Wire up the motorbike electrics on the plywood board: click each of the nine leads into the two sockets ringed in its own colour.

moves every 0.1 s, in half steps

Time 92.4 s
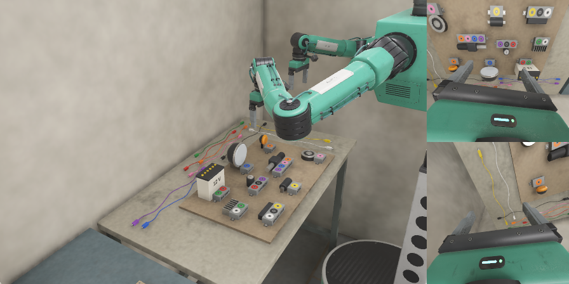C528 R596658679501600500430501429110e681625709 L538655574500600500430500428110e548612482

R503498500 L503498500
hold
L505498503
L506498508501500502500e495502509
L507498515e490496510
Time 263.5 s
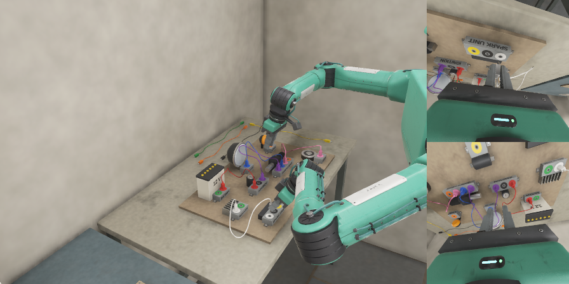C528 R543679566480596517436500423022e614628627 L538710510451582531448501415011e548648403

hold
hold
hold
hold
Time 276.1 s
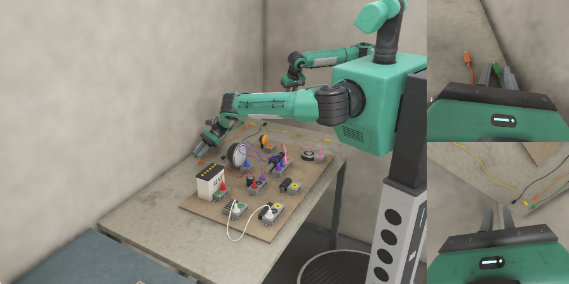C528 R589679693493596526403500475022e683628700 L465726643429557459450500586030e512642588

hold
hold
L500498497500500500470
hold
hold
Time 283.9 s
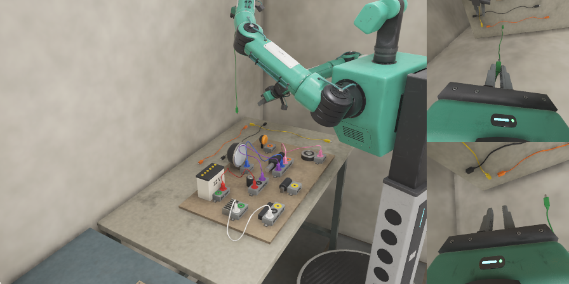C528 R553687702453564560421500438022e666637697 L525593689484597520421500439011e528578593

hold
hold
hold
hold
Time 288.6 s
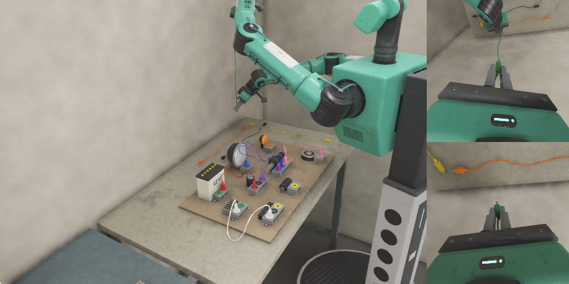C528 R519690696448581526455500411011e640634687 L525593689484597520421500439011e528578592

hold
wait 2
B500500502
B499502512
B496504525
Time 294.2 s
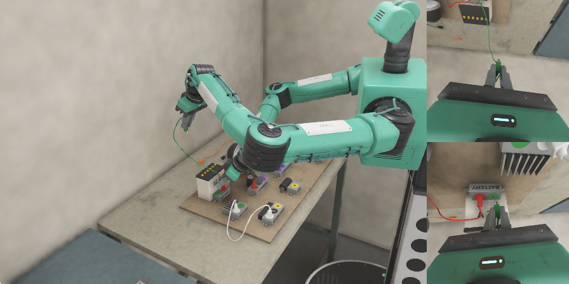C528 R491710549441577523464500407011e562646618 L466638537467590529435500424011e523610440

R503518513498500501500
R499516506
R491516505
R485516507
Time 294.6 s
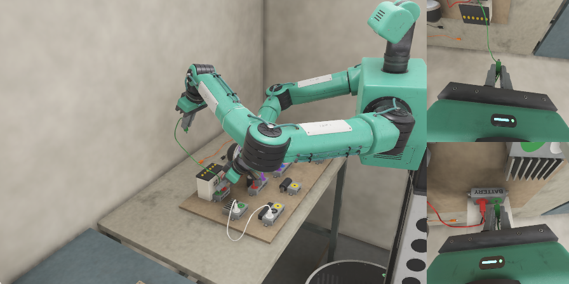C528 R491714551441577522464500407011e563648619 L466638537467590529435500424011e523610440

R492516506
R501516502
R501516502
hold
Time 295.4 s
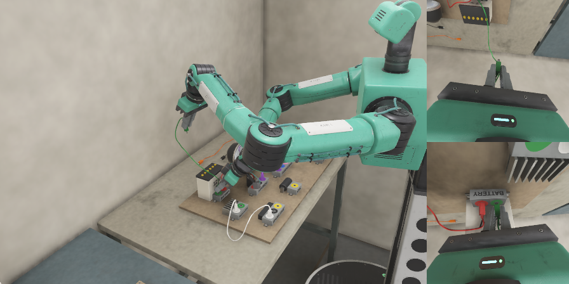C528 R490716551440576523464500407011e563649618 L466638537467590529435500424011e523610440

hold
R503522500
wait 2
R503510500
R504498502
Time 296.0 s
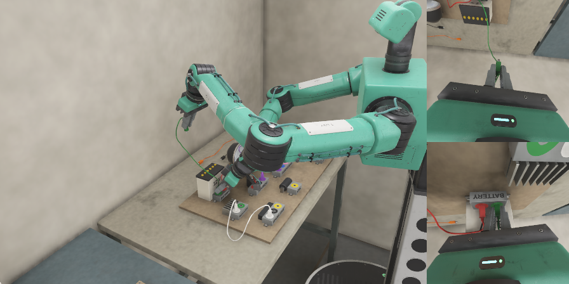C528 R490718551439576523464500407011e563649618 L466638537467590529435500424011e523610440

R504496502
hold
hold
R503496500
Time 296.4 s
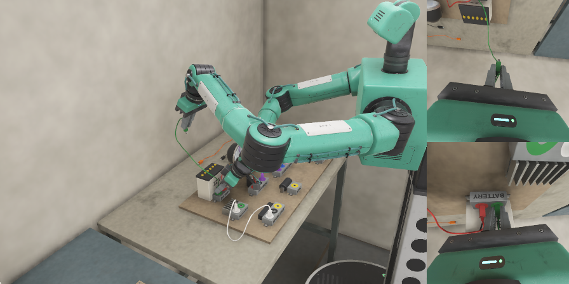C528 R490718551440577523464500407011e563649618 L466638537467590529435501424011e523610440

hold
hold
R503496500499498498511
hold
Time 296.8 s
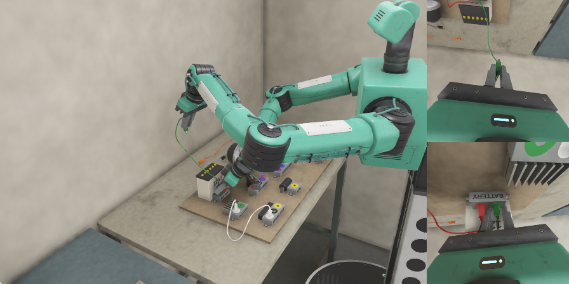C528 R490717551440577523465500406022e563649618 L466638537467590529435500424011e523609440

hold
hold
R508488504
R521470501 L504498502498500501500
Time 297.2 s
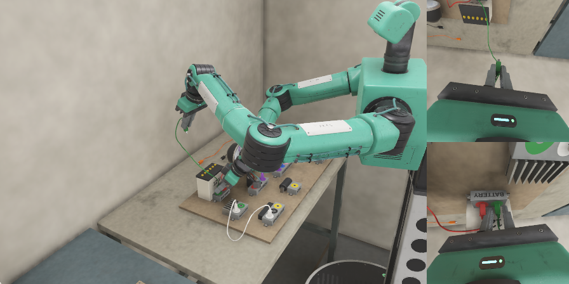C528 R491716551441577522465500406022e563648619 L466638537467590529435500424011e523609440

R534448504499498498500 L504498502
R544430513498496494500e503470539
R548422531497492490500e510464561 L500508500501500502500
R547424549496488485500 L492526499502500503500
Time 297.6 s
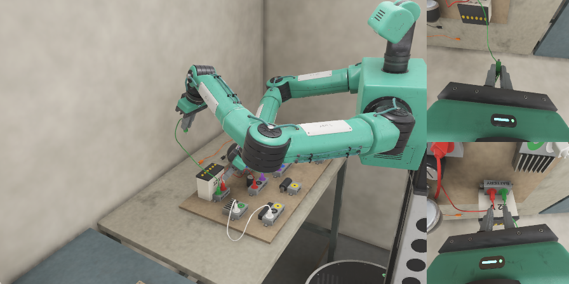C528 R500701555444581518469499405022e564642628 L465640537466590529435500424011e523610440

R545428566496486483500 L483548495505500506500
R543436576498486484500 L475566492506500508500
R542448582497484487500 L474580490507500509500e505538483
R544456587497482487500 L478592489507500509500
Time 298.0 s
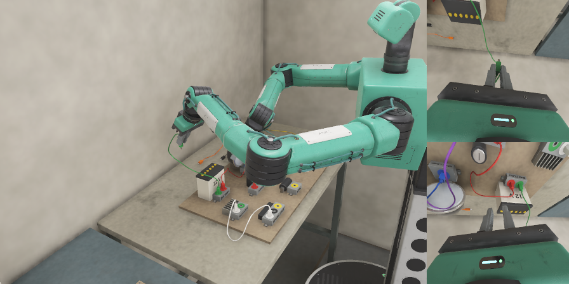C528 R508690568450586511478500402022e572632647 L460653536462587532435500424011e524617436

R544466587498482488500 L496596488509500511500
R538476580499484493500 L520596487507500509500
R530486563501488494500 L547584485506500508500
R523492545500490497500 L571568487505502506500
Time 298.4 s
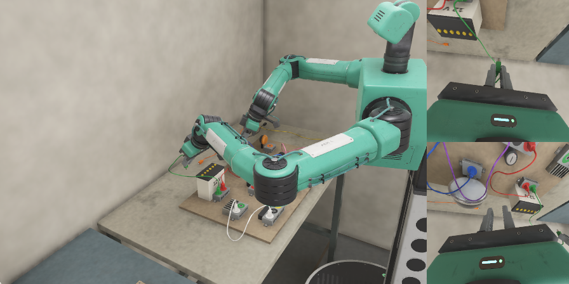C528 R516684586455589504491500400022e584628664 L465675532456582537435500424011e528627429

R516494526500494497500 L588556488504502505500e526520462
L598544491502500503500
R502498503 L601534491
L602532490501500502500
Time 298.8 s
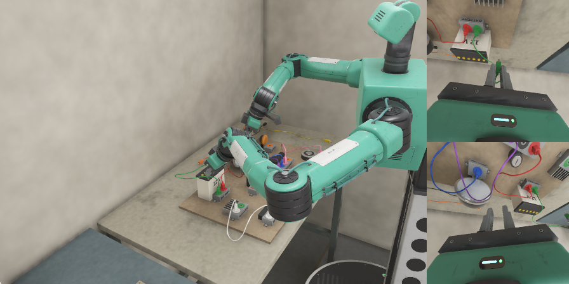C528 R517684588456590503492500400022e587627667 L485685530454580539435499424011e534631420

L601534491
L602540493503500500500
L595548493e518524483
L582556493501500502500e514528492
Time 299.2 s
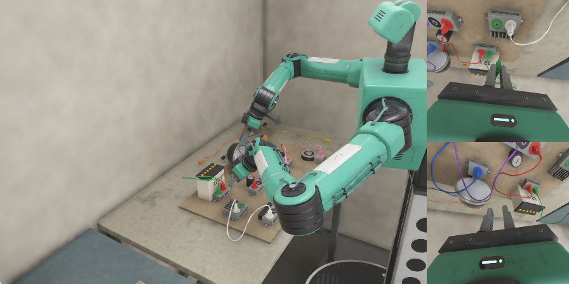C528 R517684588456590503492500400022e587627667 L504693528453579540435500424011e539636414

L562560497e507530499
L540562499
L520552499
L510538500
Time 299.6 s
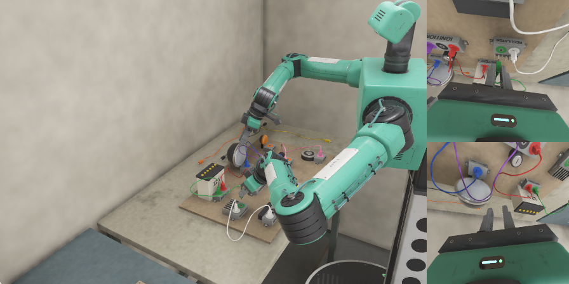C528 R517684588456590503492500400022e587627667 L513705527453578540435500424011e541643414

L503522500
hold
hold
L503498500
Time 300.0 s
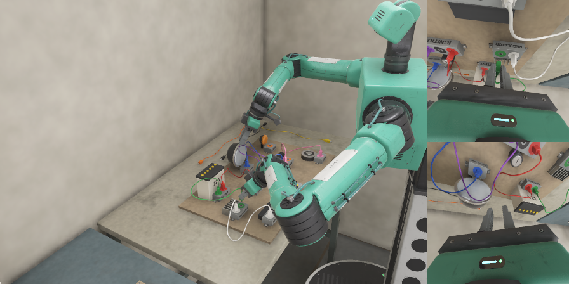C528 R517684588456590503492500400022e587627667 L513708527453579540435500424011e541644414

hold
hold
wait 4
L505508493
L505518491
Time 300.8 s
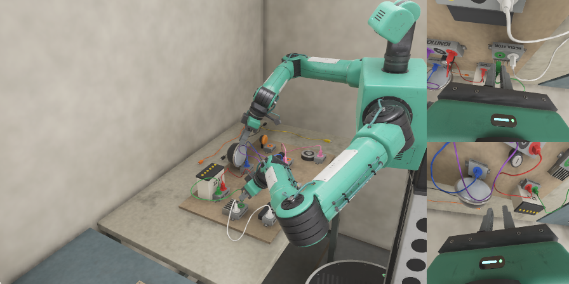C528 R517684588456590503492500400022e587627667 L513710526453579540435500424011e541645414

L499522498
L491520507
L493518508
L501514502500500500500
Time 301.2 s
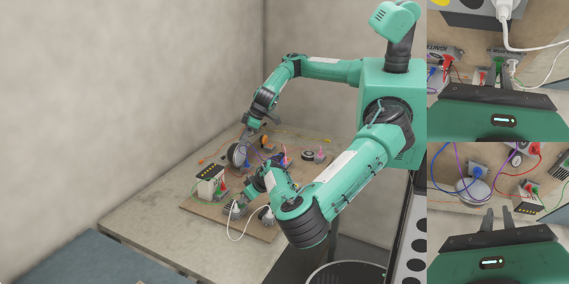C528 R518684588456590503492500400022e587627667 L512714526453579540435500424011e541646415

L501512502
hold
hold
hold
hold
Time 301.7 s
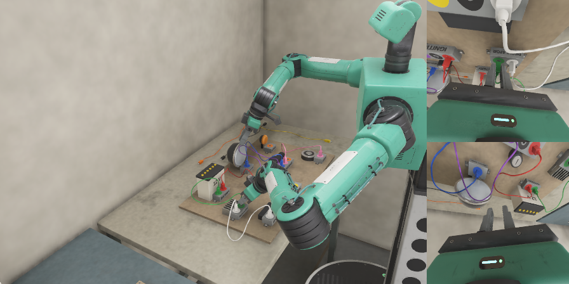C528 R517684588456590503492500400022e587627667 L512714526453578541435500424011e541647414

L501520502
L503528500
L502526499
hold
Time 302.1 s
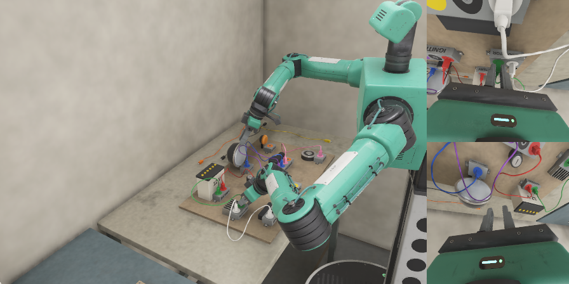C528 R518684588456590503492500400022e587627667 L512715526452577542435500424011e542648414

hold
hold
L502508499
L500498500e491490507
L501496502
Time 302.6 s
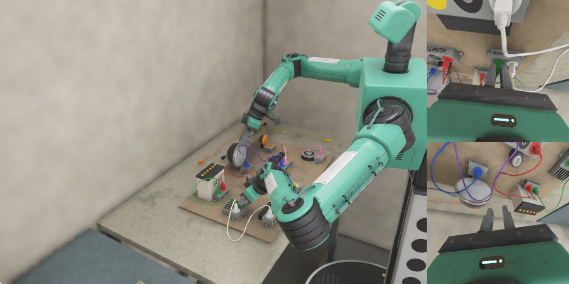C528 R517684588456590503492500400022e587627667 L512715526453578541435500424011e541647415

L503494500
hold
hold
R503498500 L503494500500500500511
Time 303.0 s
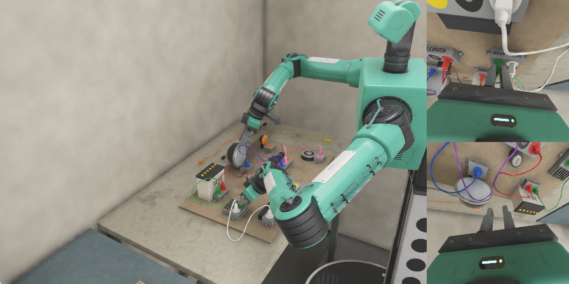C528 R517684588456590503492500400022e587627667 L512715526454579540435500424011e541647415

hold
hold
hold
L503498500
L509482493
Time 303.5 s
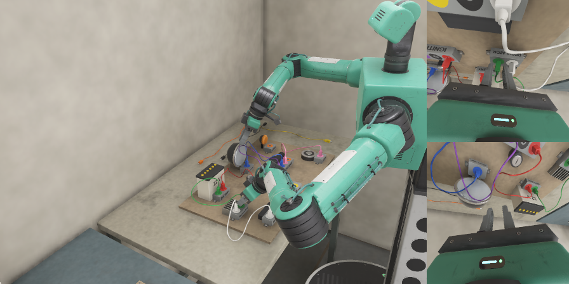C528 R517684588456590503492500400022e587627667 L512714526454579540435500424022e541646415

L519460485
L526436482498500497500
L525420483494500492500
L518420488488500489500
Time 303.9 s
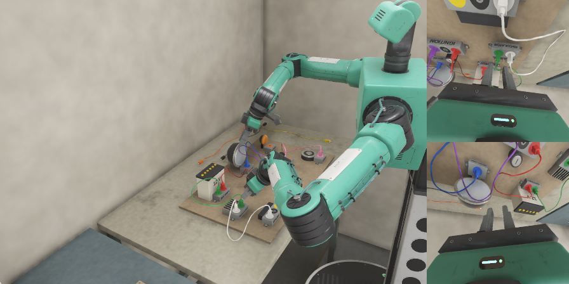C528 R517684588456590503492500400022e587627667 L516702522456581539435500424022e543640410

L512426496487500487500e484458505
L504446499491500489500e485464510
L503464500494500492500
L503482500
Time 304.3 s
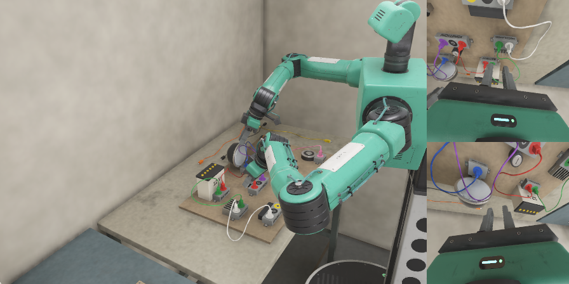C528 R517684588456590503492500400022e587627667 L517690522462586533435500424022e541633411

L503492500
hold
hold
hold
B501500497
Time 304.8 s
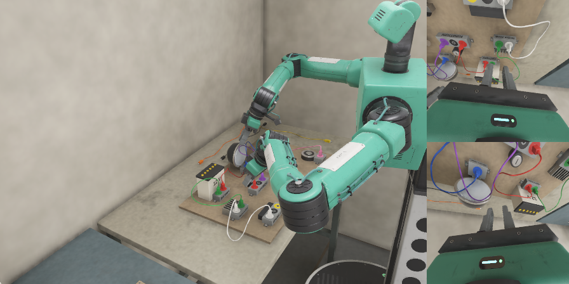C528 R517684588456590503492500400022e587627667 L517690521462587533435500424022e541632411

B503499486
B506498472
B509497457
B512496446
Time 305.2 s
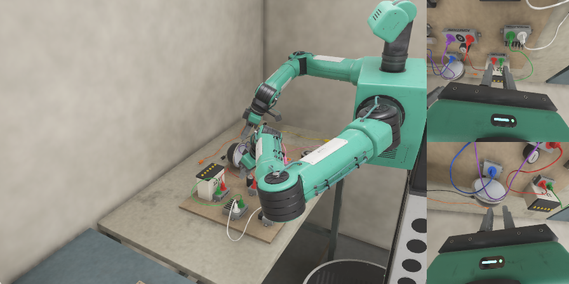C528 R521684603457590508483500402022e595627673 L515690536466587536428500431022e530632422

B514495436
B515494430
B515494428
B515494429
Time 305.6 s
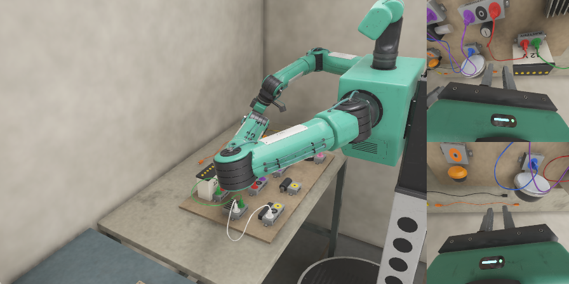C528 R532684630459590515465500406022e620627686 L513690566473587542416500445022e505632454

B514494433
B512495441
B510496451
B507498464
